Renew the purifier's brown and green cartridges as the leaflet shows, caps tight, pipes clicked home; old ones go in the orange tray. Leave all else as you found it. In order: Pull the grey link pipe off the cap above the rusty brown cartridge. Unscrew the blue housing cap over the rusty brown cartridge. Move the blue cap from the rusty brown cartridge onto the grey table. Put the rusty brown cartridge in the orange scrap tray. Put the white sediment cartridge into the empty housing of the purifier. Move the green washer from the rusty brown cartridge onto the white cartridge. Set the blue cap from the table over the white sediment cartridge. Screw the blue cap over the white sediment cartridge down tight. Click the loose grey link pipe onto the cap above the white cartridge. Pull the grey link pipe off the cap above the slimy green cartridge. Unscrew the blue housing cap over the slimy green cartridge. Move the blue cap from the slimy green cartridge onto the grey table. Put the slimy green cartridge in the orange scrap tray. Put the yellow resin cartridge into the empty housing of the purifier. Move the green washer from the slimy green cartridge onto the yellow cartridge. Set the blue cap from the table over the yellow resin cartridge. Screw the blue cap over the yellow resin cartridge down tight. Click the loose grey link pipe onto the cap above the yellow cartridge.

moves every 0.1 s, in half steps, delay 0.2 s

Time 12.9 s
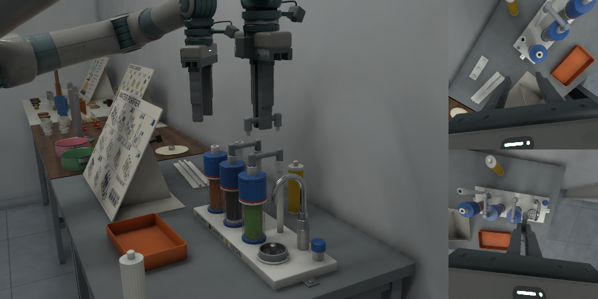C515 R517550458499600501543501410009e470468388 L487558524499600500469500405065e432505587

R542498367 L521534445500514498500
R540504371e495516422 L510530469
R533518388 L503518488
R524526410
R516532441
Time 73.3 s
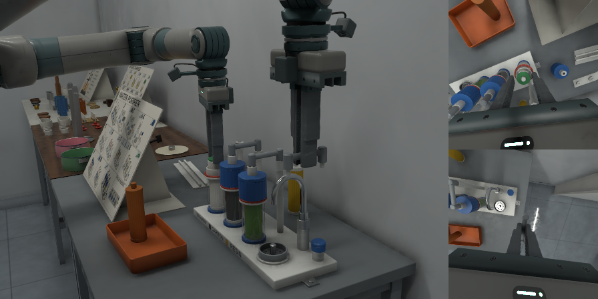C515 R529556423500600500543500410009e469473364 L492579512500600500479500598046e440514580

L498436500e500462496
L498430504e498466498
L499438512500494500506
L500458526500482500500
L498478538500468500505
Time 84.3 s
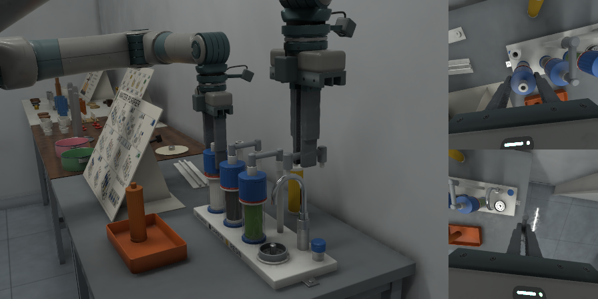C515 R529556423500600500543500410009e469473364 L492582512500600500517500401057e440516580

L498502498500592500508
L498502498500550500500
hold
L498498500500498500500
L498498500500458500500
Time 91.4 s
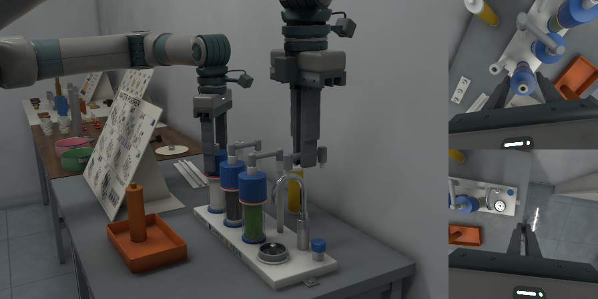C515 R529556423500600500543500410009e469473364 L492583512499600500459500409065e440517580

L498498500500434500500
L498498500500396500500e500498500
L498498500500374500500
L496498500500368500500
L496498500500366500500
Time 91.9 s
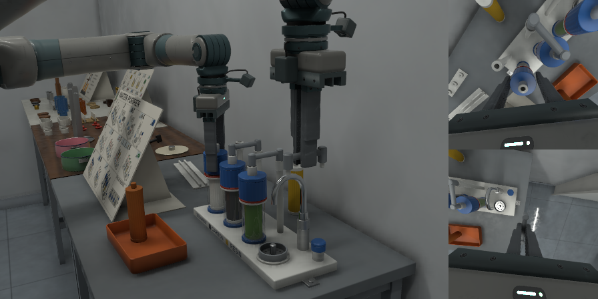C515 R529556423500600500543500410009e469472364 L492583512499600500495500400065e440517580

Re502506506 L498498500502366500500e502498498
L498498498502364500500
L498498498500364500500
L498498498500364500500e500496500
L498498500500366500500
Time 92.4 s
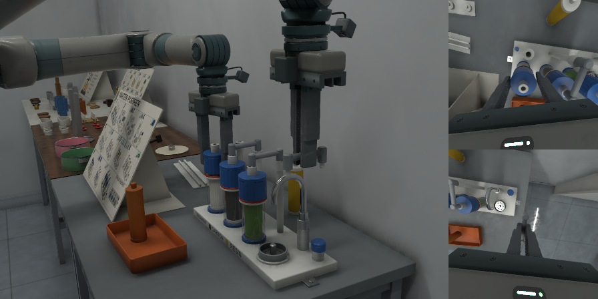C515 R529556423500600500543500410009e469472364 L492584512500600500580500440065e440517580

L498498500500366500500
L498498498500366500500
L498498498500364500500e502498498
L498498498500364500500
L498498500500366500500
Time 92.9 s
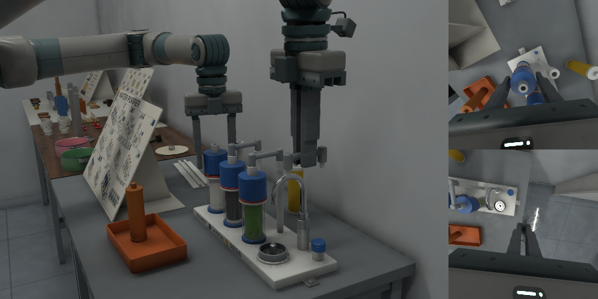C515 R529556423500600500543500410009e469472364 L492583512500600499594500534065e440516580

L498498500500366500500
L498498500500366500500e502498498
L498498500500364500500
L498498498500364500500
L498498498500366500500e502498498
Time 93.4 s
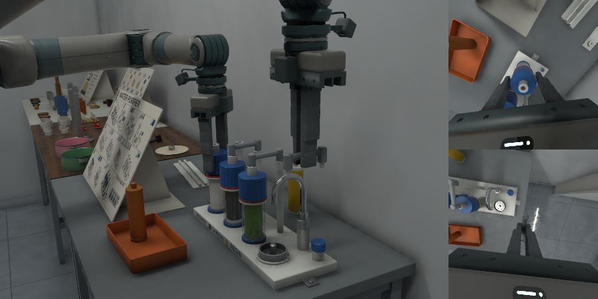C515 R529556423500600500543500410009e469472364 L492583512501600500524500597065e440516580

L498498498500366500500
L498498500500366500500
L498498500500364500500e504500496
L498498500498364500500
L498498500498364500500e500496500
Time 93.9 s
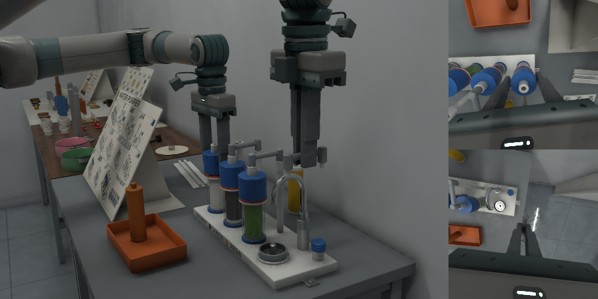C515 R529556423500600500543500410009e469473364 L492583512500600501432500573065e440515580

L498498500500388500500
L498498500500430500500
hold
hold
hold
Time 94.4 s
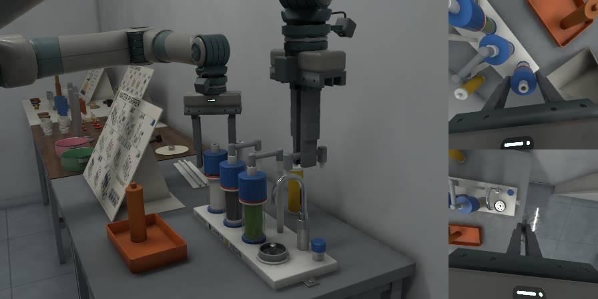C515 R529556423500600500543500410009e469472364 L492583512500600500400500504065e440514580

hold
L498498498500502500460
L498498498500500500460
L498498498500500500460
L498498500500500500490
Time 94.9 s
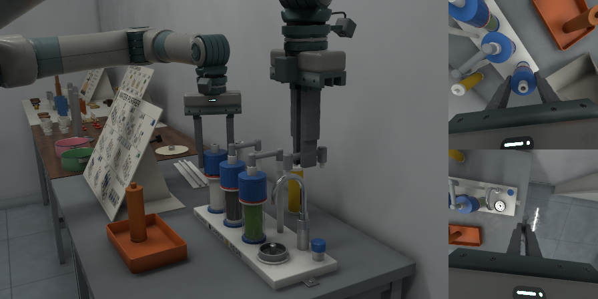C515 R529556423500600500543500410009e469472364 L492583512500600500400500502057e440514580

L498498500500508500490
L498498500500544500490
L498498500500586500500
L498498498500616500500e504504496
L498498498500630500500
L498498498500634500500
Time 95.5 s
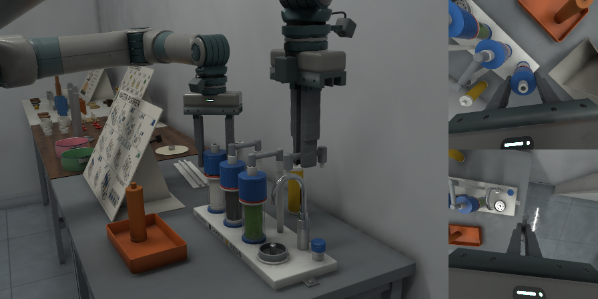C515 R529556423500600500543500410009e469472364 L492584512500600500408500540057e440515580

L498498498500636500500e502500498
L498498498500636500500
L498498498500634500500
L498498498500634500500
L498498498500634500500
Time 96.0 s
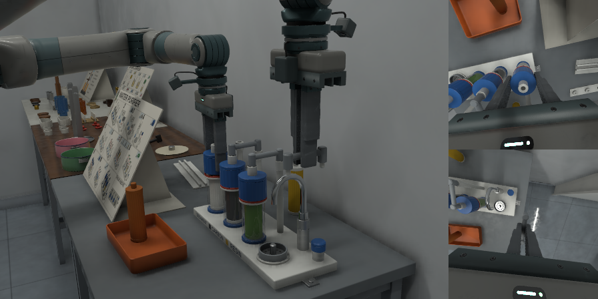C515 R529556423500600500543500410009e469473364 L491584512500600500482500598057e440515580

L498498498500636500500e504504496
L498498498500636500500
L498498498500636500500
L498498498498636500500e502504498
L498498498498636500500
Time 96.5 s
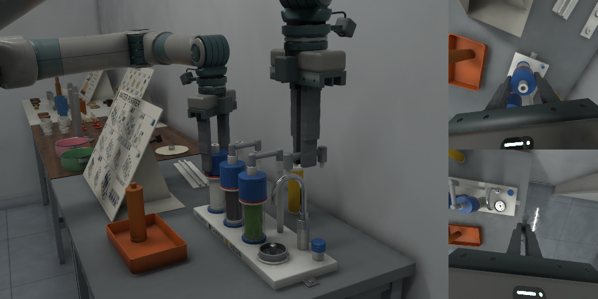C515 R529556423500600500543500410009e469472364 L492584512500600500572500569057e440516580

L498498498500634500500
L498498498500634500500e504504496
L498498498500634500500
L498498498500636500500
L498498498500636500500e502502498
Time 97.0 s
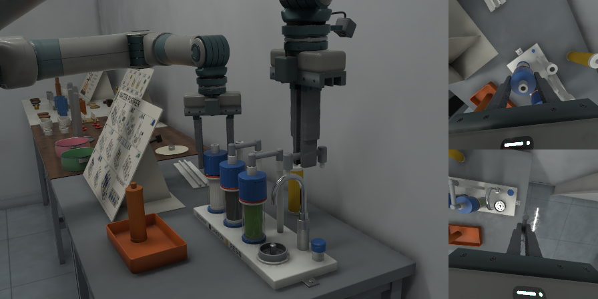C515 R529556423500600500543500410009e469472364 L492584512500600500598500478057e440517580

L498498498500636500500
L498498498500636500500
L498498498500636500500
L498498498500634500500e502502498
L498498498500634500500
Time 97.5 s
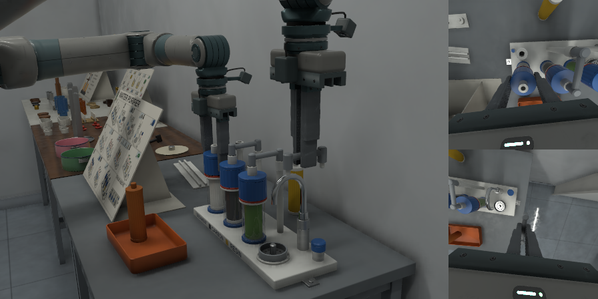C515 R529556423500600500543500410009e469473364 L492584512500600500535500406057e440517580

L498498498500628500510
L498498498500592500508
L498498498500550500500
hold
L498498500500498500500
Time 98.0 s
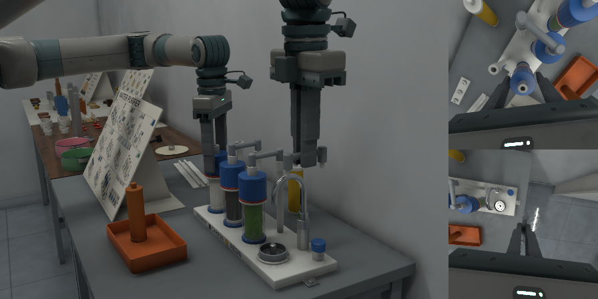C515 R529556423500600500543500410009e469472364 L492584512500600500459500409065e440518580

L498498500500456500500
Re504506506 L498498500500414500500e504496496
L498498500500382500500
L498498500500370500500
L498498500500366500500
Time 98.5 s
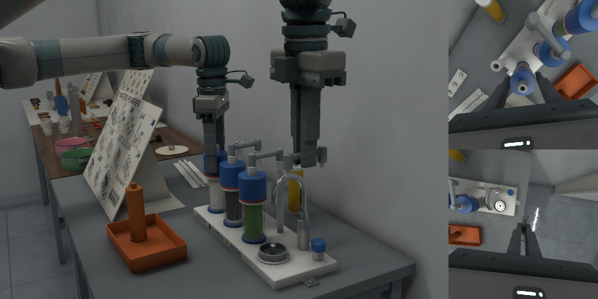C515 R529556423500600500543500410009e469472364 L492584512500600500495500400065e440517580

L498498500500366500500e502500498
L498498500500364500500
L498498500500364500500
Re502506506 L498500498500364500500e504498496
L498498498500366500500
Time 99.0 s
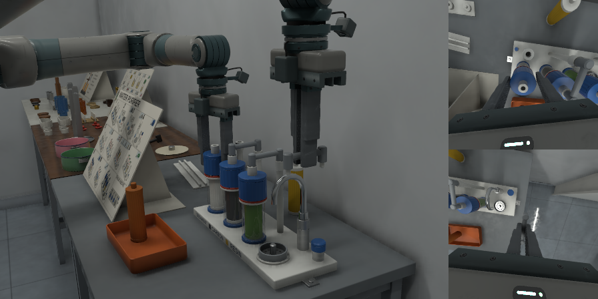C515 R529556423500600500543500410009e469472364 L492584512500600500580500440065e440517580

L498498498500366500500
L498498500500366500500e502498498
L498498500500364500500
L498498500500364502500
L498498498500366502500e504500496
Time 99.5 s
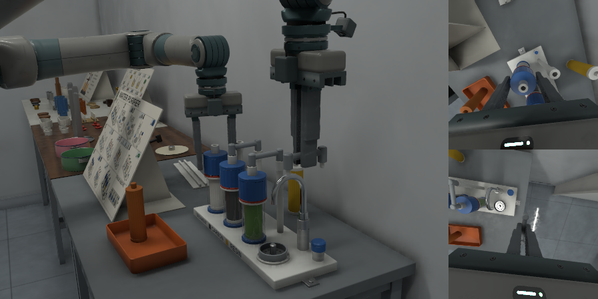C515 R529556423500600500543500410009e469472364 L492584512500600500594500534065e440516580

L498498498500366500500
L498498500500366500500
Re502506506 L498498500500364500500e502496498
L498498500500364500500
L498498500500364500500
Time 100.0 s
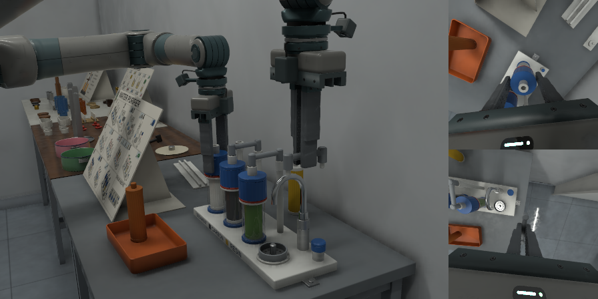C515 R529556423500600500543500410009e469472364 L492584512500600500524500597065e440516580

L498498498500366500500
L498498498500366500500e502498498
L498498500500366500500
L498498500500364500500
L498498500500364500500
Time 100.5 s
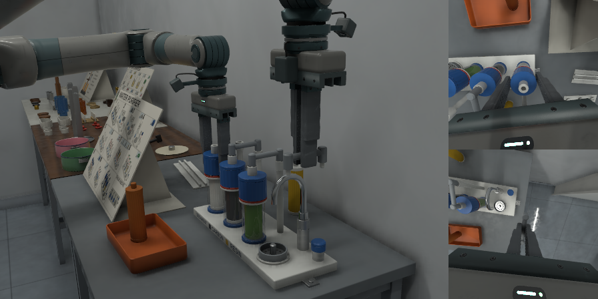C515 R529556423500600500543500410009e469472364 L492584512500600500432500573065e440515580

L498498500500372500500e504500496
L498498500500410500500
L498498498500450500500
hold
hold
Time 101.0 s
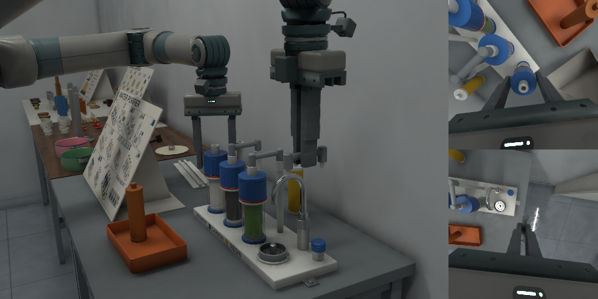C515 R529556423500600500543500410009e469472364 L492584512500600500400500504065e440515580

L498498500
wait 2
L498498500500502500460
L498498500500502500460
L498498500500500500460
L498498500500500500490
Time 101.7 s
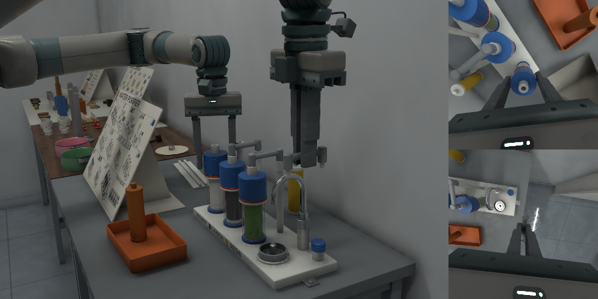C515 R529556423500600500543500410009e469472364 L492584512500600500400500502057e440515580

L498498500500506500490
L498498500500542500490
L498498500500582500500
L498498500500612500500e502502498
L500498498500624500500
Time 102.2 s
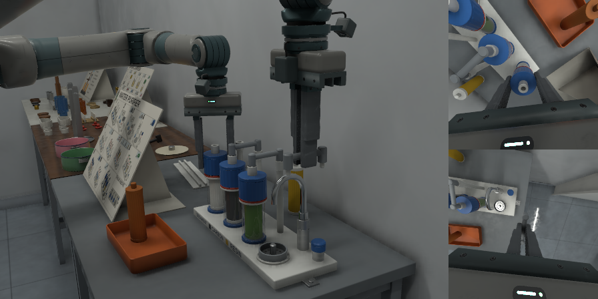C515 R529556423500600500543500410009e469472364 L491584512500600500403500522057e440516580

L500498498500626500500
L500498498500628500500e502500498
L500498498498628500500
L500498498498628500500
L500498498498628500500
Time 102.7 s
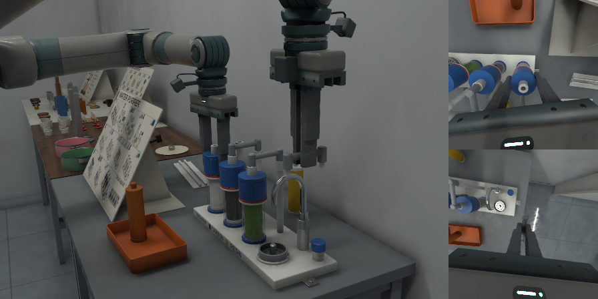C515 R529556423500600500543500410009e469472364 L491584512500600500458500591057e440515580

L500498498498628500500e502502498
L500498498498630500500
L500498498498630500500
L500498498498630500500
L498498498498628500500
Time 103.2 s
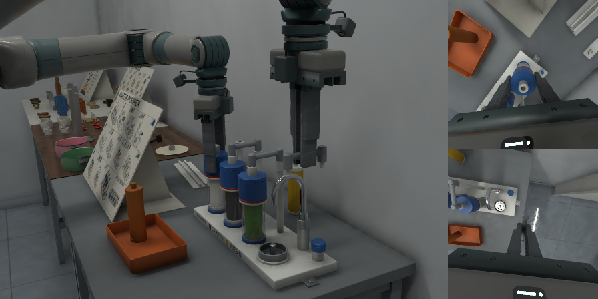C515 R529556423500600500543500410009e469472364 L491584512500600500549500587057e440516580

L498498498498628500500e502504498
L498498498498628500500
L498498498498628500500
L498498498500630502500e504502496
L498498498500630502500
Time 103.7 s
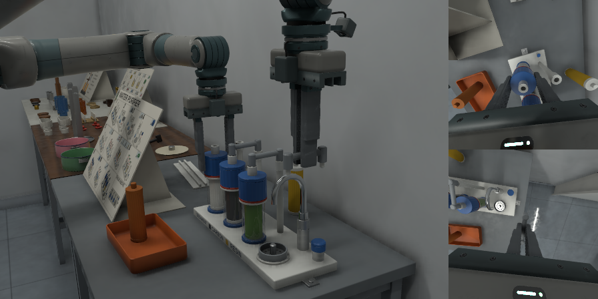C515 R529556423500600500543500410009e469472364 L492584512500600500599500512057e440517580

L498498498500626502500
L498498498500608502500
L498498498500590502500e504500496
L498498498500576502500
L498498498500572502500
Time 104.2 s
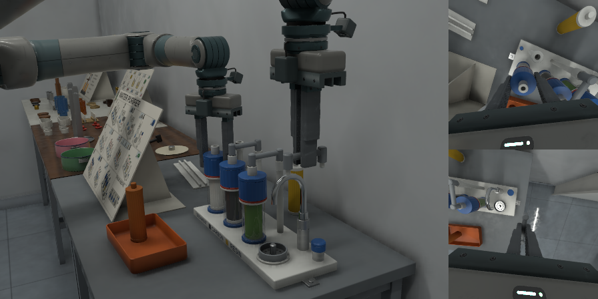C515 R529556423500600500543500410009e469472364 L492585512500600500575500434057e440517580

L498498498500570500500
L498498498500568500500
L498498498500568500500
L498498498500564500500
L498498498500550500500
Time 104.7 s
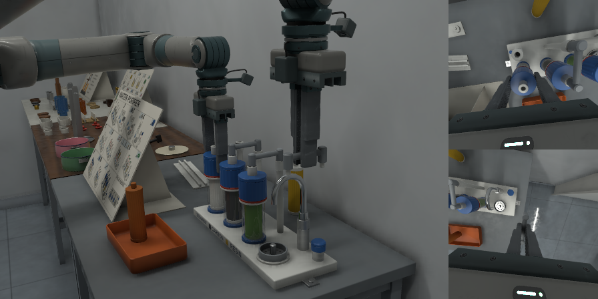C515 R529556423500600500543500410009e469472364 L492585512500600500534500406058e440518580

hold
hold
hold
hold
L498498498500504500510
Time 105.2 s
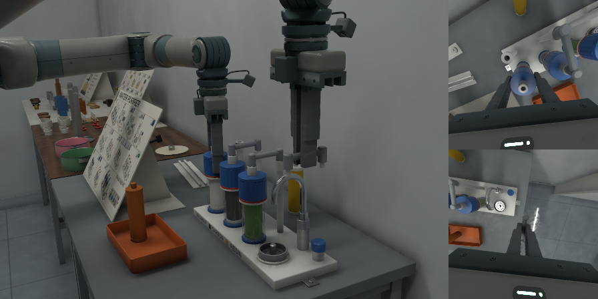C515 R529556423500600500543500410009e469472364 L492585512500600500515500401057e440518580

L498498498500504500508
hold
hold
L498496500
L498488500
Re504506506 L498478500e502484498
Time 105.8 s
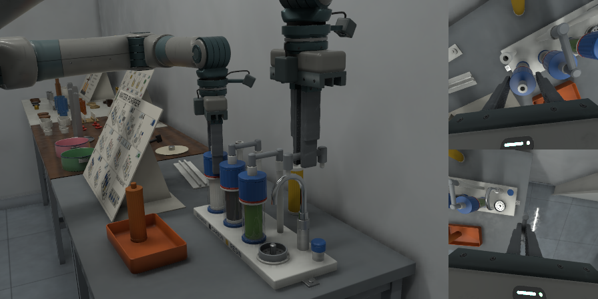C515 R529556423500600500543500410009e469472364 L492585512499600500513500401065e440518580

R495498508 L498458500
R491498521 L498440500
R483498543 L498424500
R476498564 L498418500
R467498588 L494418506
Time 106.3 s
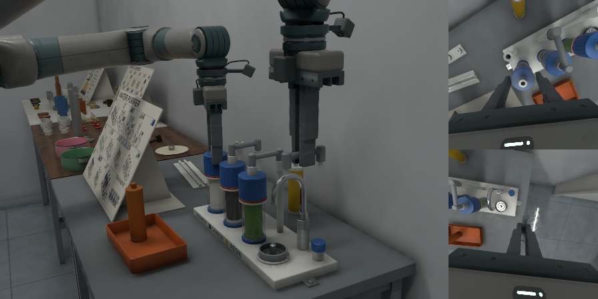C515 R528556426500600500543500410009e469472366 L492576512500600500513500401065e440513580

R461496609 L491420517
R458496623 L481428543
R456496629 L470438572e455472543
R454496629 L460452597e436480560
R454496629 L455462611e422486569
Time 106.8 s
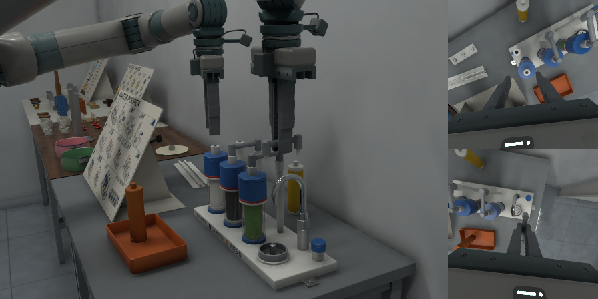C515 R521556449500600500543500410009e471470381 L489560518500600500513500401065e436505583

R454496629 L451472617
R454498629 L451476619
R454498629 L452478621
R454498629 L450480621
R454498627 L449486619
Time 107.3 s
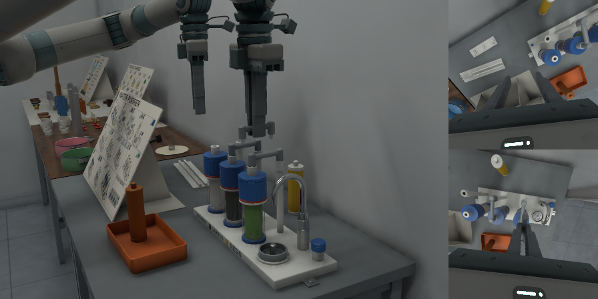C515 R511555477500600500543500410009e471470403 L480554543500600499513499401065e417504598

R456498627e479522620 L451494615
R456502627e474526622 L458506599
R458510621e471532620 L467518580
R462522605 L479524551
R471532582 L488524527
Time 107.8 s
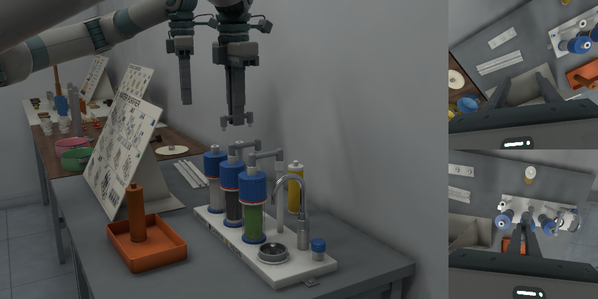C515 R502556504499600500543500410009e466474428 L471554566500600499513499401065e400508608

R479534551 L495516508
R488528527
R495516508
hold
R498500498
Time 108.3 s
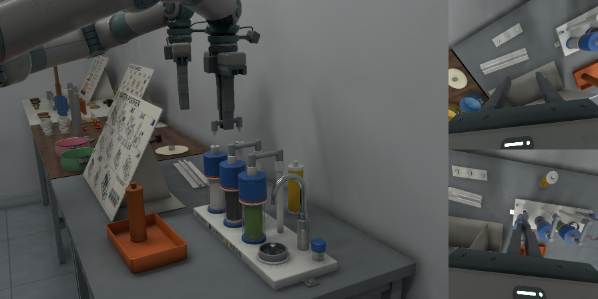C515 R499562516500600500543500410009e464480438 L470558570499600500513500401065e397509609

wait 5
R498498494 L498496496
hold
hold
hold
L498498496
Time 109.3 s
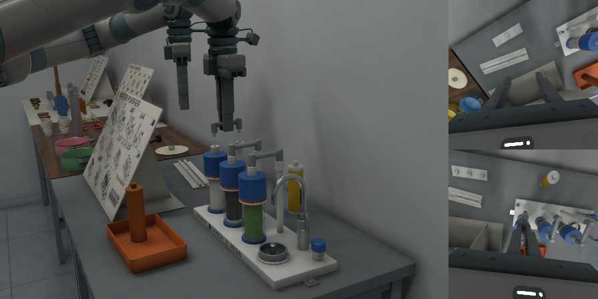C515 R499563515500600500543500410009e464480438 L469557570499600500513500401065e397509609

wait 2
R498506498
R498514498
R498524498
R498528498
R498528498
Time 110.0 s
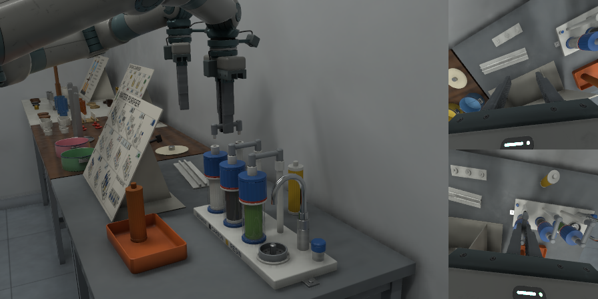C515 R499565516500600500543500410009e465481438 L469557570499600500513500401065e397509609

R498524498
R498520496
R498518496
R498520498
R498516498
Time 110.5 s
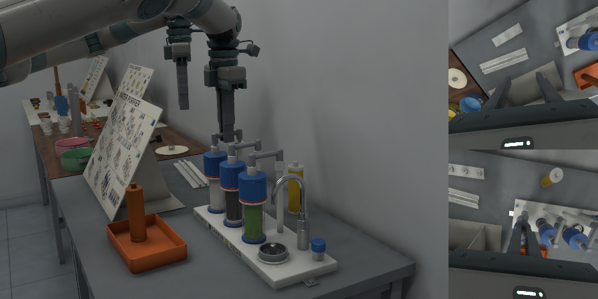C515 R499570516500600500543500410009e466484438 L469557570499600500513500401065e397509609

R498516498
hold
hold
hold
hold
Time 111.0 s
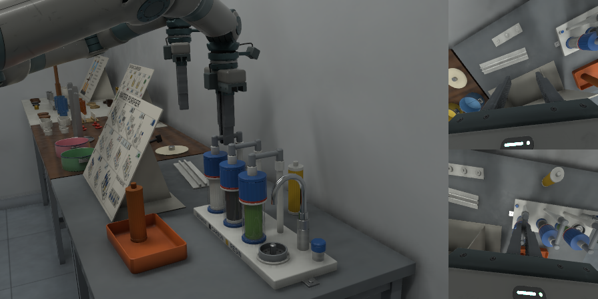C515 R499571516500600500543500410009e466484439 L469557570500600500513500401065e397509609

R498508496
R498504496
R498498498
R498494498
R498492498
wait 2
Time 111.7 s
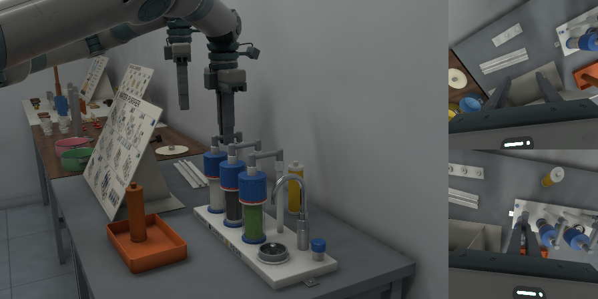C515 R499571516500600500543500410009e466484438 L470558570499600500513500401065e397509609

R498498498
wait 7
R498498498500500500522
hold
hold
hold
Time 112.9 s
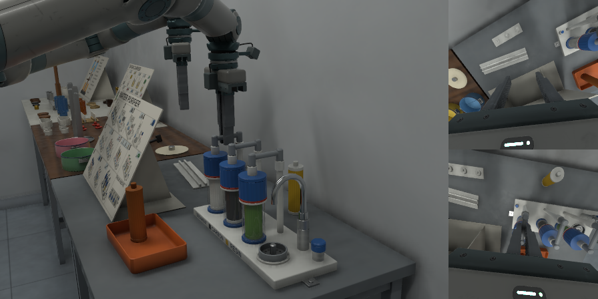C515 R499571516500600500543500410029e466484439 L469557570499600500513500401065e397509609

hold
R498490496
R498478496
R498458496
R498438496
R503426490
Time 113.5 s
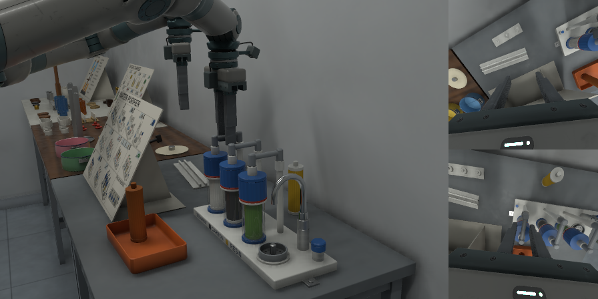C515 R499569516500600500543500410031e465483438 L469557570499600500513500401065e397509609

R508422475500500500503
R521430451
R535442420
R547460395
R554472378500500500504
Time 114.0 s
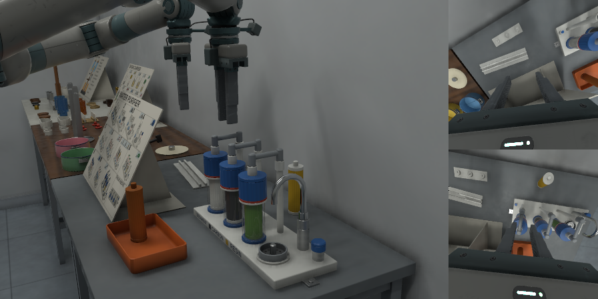C515 R501555511500600500543500410034e465475432 L469557570499600500513500401065e397509609

R558486374
R558494374e522492410
R553506384498500500500e519502423
R544518401e518510437
R530528428
